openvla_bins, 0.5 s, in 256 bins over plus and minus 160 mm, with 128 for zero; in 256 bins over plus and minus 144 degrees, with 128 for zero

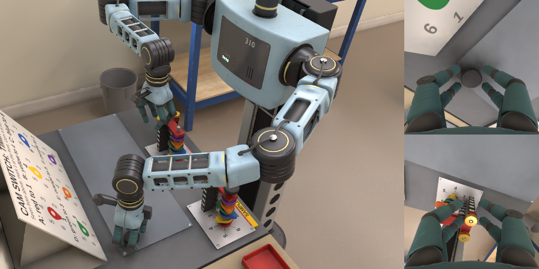R -133 -43 1171, -9 75 66, -77 -47 43, 28, tips 19 -22 131, 19 22 131, -19 22 131, -19 -23 131. L -174 251 999, -9 75 65, 21 -63 75, 38, tips 19 27 131, 19 -27 131, -19 -28 131, -19 28 131. Camera 887, 9 -75 -65

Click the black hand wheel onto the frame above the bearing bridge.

129 128 127 128 124 124 65 128 128 128 128 128 128 128 128 128 128 128 128 128 128 128 128 128 128 87 128 128 128 128 128 128 128 128 128 128 128 128
